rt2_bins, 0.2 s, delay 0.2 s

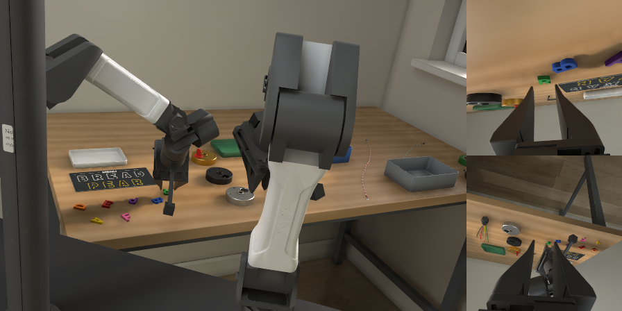R 326 -232 178, 42 34 -84, -72 69 -8, 26. L 519 12 25, 65 30 -70, -41 91 1, 30. Camera -518 -340 601, 90 18 -40, 25 -96 13

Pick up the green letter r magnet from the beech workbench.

0 128 128 128 128 128 128 165 128 129 124 129 129 129 153
